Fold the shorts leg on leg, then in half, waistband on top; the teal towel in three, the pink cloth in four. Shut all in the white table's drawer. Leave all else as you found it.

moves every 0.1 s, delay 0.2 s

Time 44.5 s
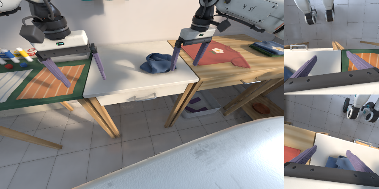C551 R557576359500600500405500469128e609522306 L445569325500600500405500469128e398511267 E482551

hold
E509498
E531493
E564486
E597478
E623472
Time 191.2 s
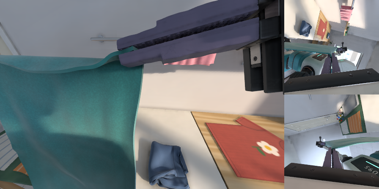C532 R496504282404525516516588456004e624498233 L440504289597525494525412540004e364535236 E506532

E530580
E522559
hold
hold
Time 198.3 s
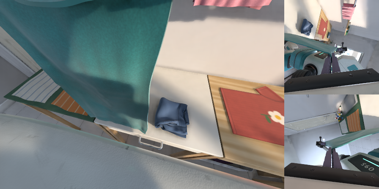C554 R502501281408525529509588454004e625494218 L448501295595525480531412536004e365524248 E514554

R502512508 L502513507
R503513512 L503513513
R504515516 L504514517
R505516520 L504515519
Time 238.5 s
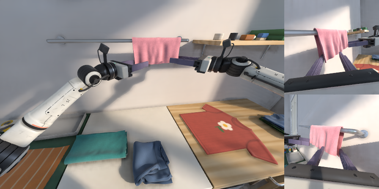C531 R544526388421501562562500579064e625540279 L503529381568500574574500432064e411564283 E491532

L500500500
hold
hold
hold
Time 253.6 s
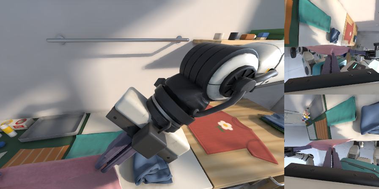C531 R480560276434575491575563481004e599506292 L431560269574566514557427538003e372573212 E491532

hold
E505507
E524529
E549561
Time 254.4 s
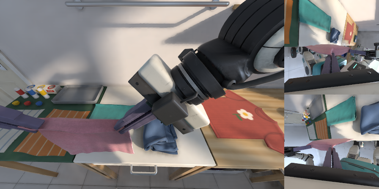C547 R490554282434575505569564465004e610501273 L441554285575566498564427525003e371567242 E504547

hold
hold
hold
hold
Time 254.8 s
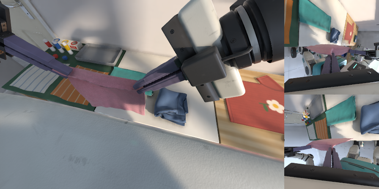C560 R499551286436575517562563453004e615498256 L451551299574566484568427513003e375563269 E514560

hold
hold
hold
hold
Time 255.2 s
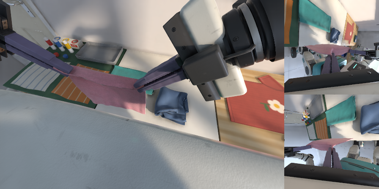C560 R499551287436575517561563453004e615497256 L452551299574566484568427512003e375563269 E514560

hold
hold
hold
hold
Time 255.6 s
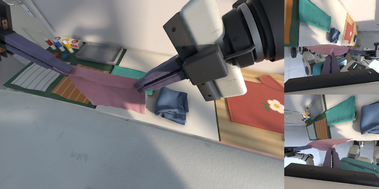C560 R499551287436575517561563453004e615497256 L452551299574566484568427512003e375563269 E514560

hold
hold
R501507496 L499506498e499502494
R500513493 L498512496e499505488
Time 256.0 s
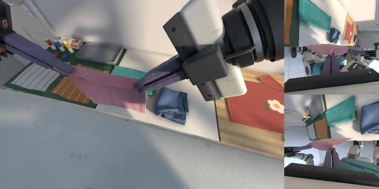C560 R499551287436575517561563453004e615497256 L452551299574566484568427512003e375563269 E514560

R500515493 L499514496e500507487
R500515495 L499514498e500506489
R501515497 L499514499e500505490
R501515499 L499513500e500504490
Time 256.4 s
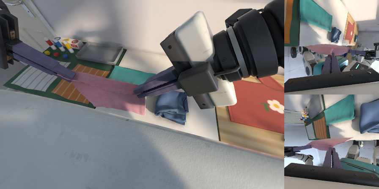C560 R499556285436575517561563453004e615498256 L451556297574566484568427512003e375566265 E514560

R502515501 L500513503e497499490
R503516505 L501514507e495494491
R504515510 L502514512
R505515514 L503513516
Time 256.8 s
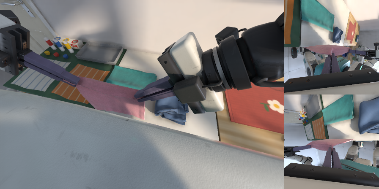C560 R499562285436575517561563453004e615499257 L451562298574566483568427512003e374568261 E514560

R506515515 L504514518
R506515515500500499500 L504514519
R506515516501499498500 L503514518502500501500
R506516517502498497500 L503514518503501501500
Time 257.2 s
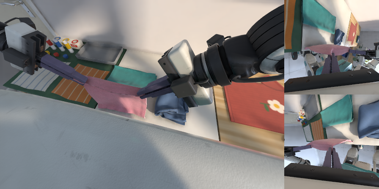C560 R501568291436575517561563453004e615503260 L453568304574566483568427512003e373566260 E514560

R506516517503498496500 L504514519504501501500
R507516518503498496500 L504515520505501501500
R507516519502497496500e496504507 L504515521505501501500
R507517518502497496500e494504508 L504515521505502501500
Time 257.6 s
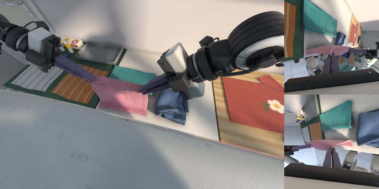C560 R502573298438576517564563456004e615507263 L455573310573567483568427509003e373563263 E514560

R506516518503498496500 L503514520505502501500
R506515516503498496500 L503513519505501500500
R506513515503498496500 L503512517505501500500
R505512513502498496500 L503511515504501501500
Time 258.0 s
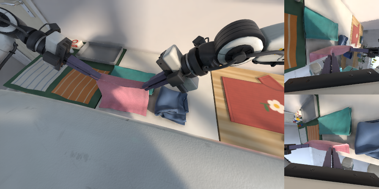C560 R505581307441578518569561462004e613510266 L457580319572568485569427501003e372559267 E514560

R505510510 L502509513503501501500
R504509508 L501508511
R504508507 L501507509
R503507505 L501506507
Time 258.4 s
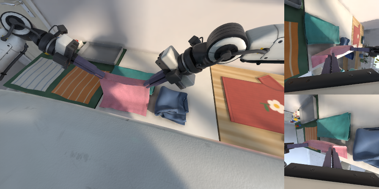C560 R506585312443580519572560465004e611512269 L458585325572569487569428497003e373559271 E514560

R502505503 L501503505
L500501503
hold
L499500501
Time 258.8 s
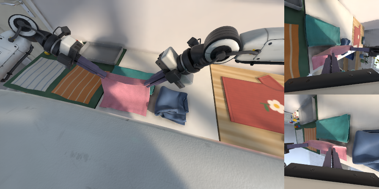C560 R507587315443580519572560465004e611514270 L459587327572569487569428497003e375560273 E514560

R502501499
R502505500 L499505503
R503510502 L499509504
R503513502 L499511504
R502513500 L499512503
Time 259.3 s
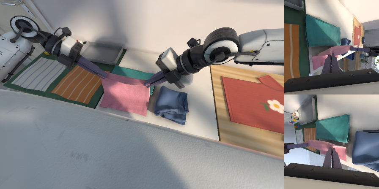C560 R507588315443580519572560465004e611515270 L459588327572569487569428497003e375561273 E514560

R502513497 L498513500
R501514494 L497513496
R500515489500500499500 L496513492
R499515486 L495514488
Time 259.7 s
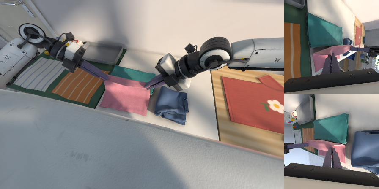C560 R507593315443580519572560465004e611517271 L459594327572568487569427497003e375562272 E514560

R498515483 L495514485
R497515482 L494514484
R497516482e498501503 L494514484
R498516482500500499500e497503503 L494514484
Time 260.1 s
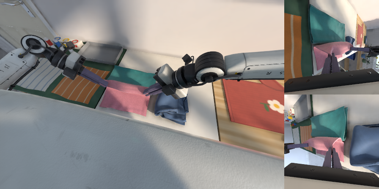C560 R506599310443580519572560465004e610519272 L457599322572568487569427497003e373563265 E514560

R498516482502498498500 L494514485503502501500
R498516482503497497500 L495515485505503500500
R498516482504496496500 L495515485505503500500
R498516482504496496500 L495514485505504500500
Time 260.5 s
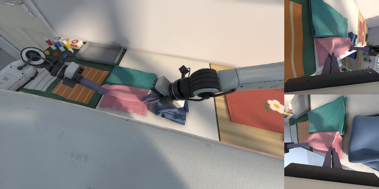C560 R504606302443580520573560468004e609521273 L455605314572569488568427494003e373566257 E514560

R498514484504496497500 L495512487506504500500
R498512486504497497500 L495511489505504500500
R499510488502498497500e496508504 L496509491
R500508491501499498500e496505503 L497507493502501501500
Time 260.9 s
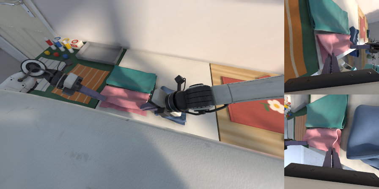C560 R502612296445580522577559476004e609528275 L453611307572569489567427485003e374570247 E514560

R500507493 L498505495
R501505494 L498504497
L498502499500500500500
R502502499
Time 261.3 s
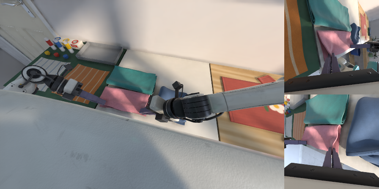C560 R501615292446581523578559478004e608532276 L452614304572569489567428482003e375572242 E514560

hold
R502501499
hold
R503501499 L501499501
R504501499500500499505 L503499501501500501510
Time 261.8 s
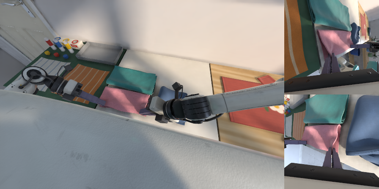C560 R501615292446581523578559478004e608533276 L452615304572569489567427483003e375572242 E514560

R504501498 L502500501501500501506
R503500499
hold
hold
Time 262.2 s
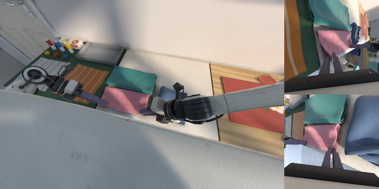C560 R502616291446581523578558478008e608533275 L453615304571569489567428482013e375572242 E514560

hold
R500500499500500500510 L501499500500500499510
hold
R500500500 L500499500500500500500
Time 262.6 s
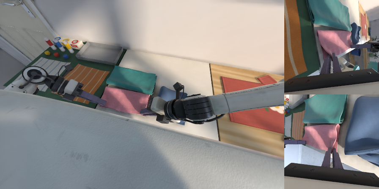C560 R502615292446581523579558478017e609533275 L453615304571569489567428482008e375572242 E514560

hold
L500500500
hold
R500499500 L499500500
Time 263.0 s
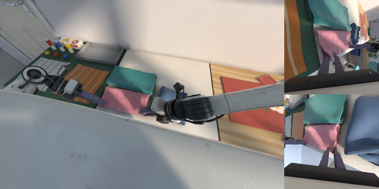C560 R502615291446581523578558478018e609533275 L453614304572569489567428482018e375572242 E514560

R502496499 L495497502
R504492499500500500503 L490493503
R507488498 L484490504500500500503
R511484497e510481490 L480489505
R513482496e510476488 L483489504
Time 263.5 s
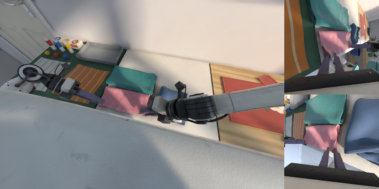C560 R504613291446581523578558478018e610531274 L450612305572569489567428482018e375571242 E514560

R514483497500499500503e510476486 L487491503500500501505
R515484497500493497500e506469487 L493495503501501506500
R517484497501487494500 L498498502502501511503
R520484498503484493500e504467483 L501499503502501513500
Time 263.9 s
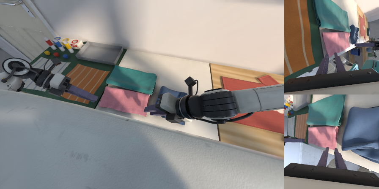C560 R510605290446581522579558480024e614522269 L443608306571570490568429482024e374569242 E514560

R523484498503484493505e509481480 L501499503502500514503
R526485498502484493500 L502499504502500514500
R528484498502484494500 L503499505502501514503
R530484498503483494500 L503499507502501513500
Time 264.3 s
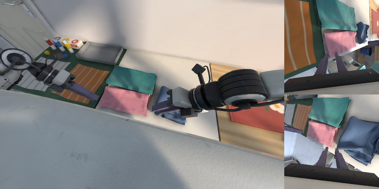C560 R519598289451586514587549501029e617509261 L443607308555583491581445479030e371563247 E514560

R533484499503483493504 L504499508502501513500
R536484499502484493500 L505499508502501513500
R538483500502484493503 L504499509503500514505
R541483500503483493500 L505499509503500514500e511422543
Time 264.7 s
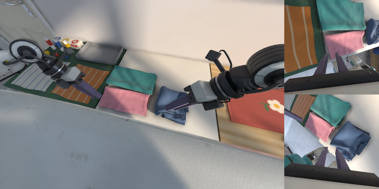C560 R533591288457590506588541525033e624508250 L445607311536593493590463477033e368550260 E514560

R544484500503483493500 L506500510502500513503e524425545
R546484500502484493500 L509500510502501513500e535437545
R544484500502485493500 L509499510502501512500e536454538
R528490500501490495500 L506500505501501507500e523477522
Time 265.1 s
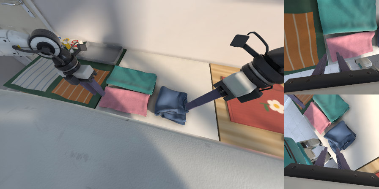C560 R551583288465594500582531547036e629510239 L447607315515599497596484476041e373518279 E514560

R510497501500497497503 L502500502
R501500501500500499500
hold
R500501500
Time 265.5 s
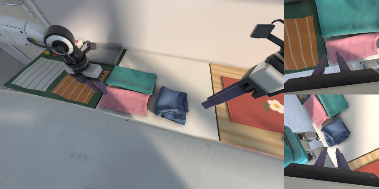C560 R561579288470595498578526557036e631511233 L449607317506600498596493474041e384506290 E514560

hold
hold
hold
hold
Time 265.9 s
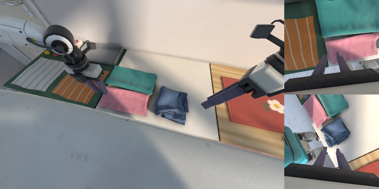C560 R561579288470595498578526557039e631511233 L449607317507600498596493474041e384506290 E514560

hold
L498500500500499500500
L496499501501498500500
L494498502501498501500e497498495
L491498503501497501500e497497494
L489498504501496501500e495498492
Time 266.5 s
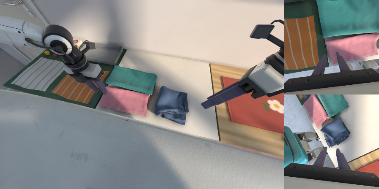C560 R561580288470595498578526557039e631511233 L448607317507600499597493476041e383506289 E514560

L487497503501495501500e494499490
L485497503501495501500e493500488
L484497502501494501500e492501487
L483497502501494501500e491502486
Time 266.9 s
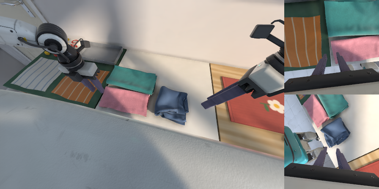C560 R561579288470595498578526557039e631511233 L445606318506600500598494480041e381506285 E514560

L483497502501493501500e490504485
L484497501501493500500e490506484
L485498499501493500500e490507484
L487500498500493500500
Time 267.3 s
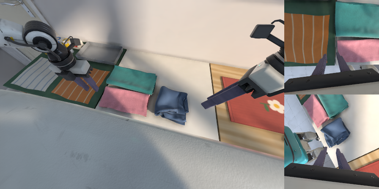C560 R561579288470595498578526557039e631511233 L437604319505600502599496490041e376507279 E514560

L489501497500494499500
L492502497500494498500e491515486
L496502496499495497500e491520488
L499503496499496497500e493520491
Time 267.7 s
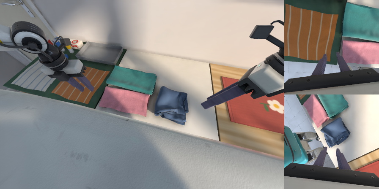C560 R561580288470595498578526557039e631511233 L431604319506600504600494501041e372511272 E514560

L502504496499496497500e494518492
L505505495498497497500e496521497
L508505496498499497500e497523500
L510505497499500497500e498521501
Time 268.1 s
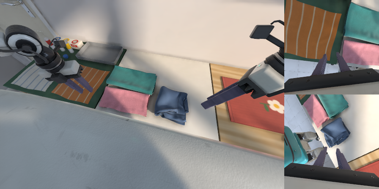C560 R561580288470595498578526557039e631511233 L430605317511599503599489508041e369519267 E514560

L513505497499501497500e499521504
L515503497499502497500e501518508
L515503498499503498500
L515502498499504499500
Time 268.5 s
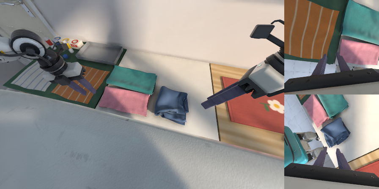C560 R561579288470595498578526557039e631511233 L435607316516599501598484509041e368528267 E514560

L515501499499504499500e504515513
Re499498500 L514500499499505500500e505510513
L513500500500505500500e505506514
L513499501501505501500e505505514
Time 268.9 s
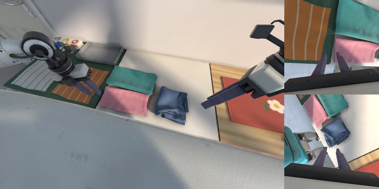C560 R561580288470595498578526557039e631511233 L442609315518598498598482504041e369536272 E514560

L511499501501505502500e505503514
L508499501500505502500e505501513
L507498501500505502500e505500512
L506498501501504502500e506500511
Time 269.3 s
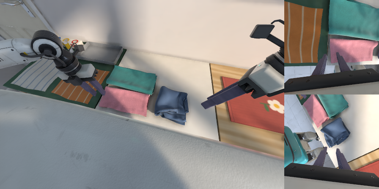C560 R561579288470595498578526557039e631511233 L447608315516599498599484496041e371538278 E514560

L504498501501504503500e504497510
L503498502501503502500
L503498502501503502500
L501499501501502502500
